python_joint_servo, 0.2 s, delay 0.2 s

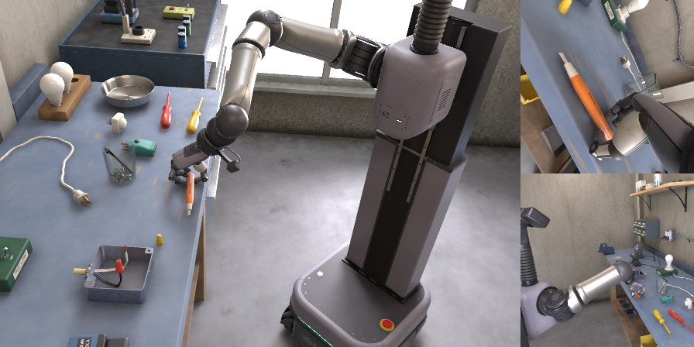R joints 114 34 49 84 73 69 -95, 604 -220 899, -10 -15 -98, 83 -56 0, 12, tips 14 18 91, 15 47 91, 6 37 62, -9 33 55. Torso joints 724. Camera 1137 507 1612, -58 -54 -60, -72 70 7
arm.servo_j([1.993, 0.589, 0.847, 1.468, 1.277, 1.202, -1.658])
arm.gripper.move(0.012)
arm.move_thumb(0.014, 0.018, 0.091)
arm.move_index(0.015, 0.047, 0.091)
arm.move_middle(0.006, 0.037, 0.062)
arm.move_ring(-0.009, 0.033, 0.055)
torso.move(0.724)

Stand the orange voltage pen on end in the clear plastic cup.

arm.servo_j([2.024, 0.597, 0.852, 1.481, 1.288, 1.218, -1.681])
arm.gripper.move(0.000)
arm.move_thumb(0.015, 0.031, 0.087)
arm.move_index(0.017, 0.038, 0.085)
arm.move_middle(0.006, 0.037, 0.059)
arm.move_ring(-0.009, 0.033, 0.052)
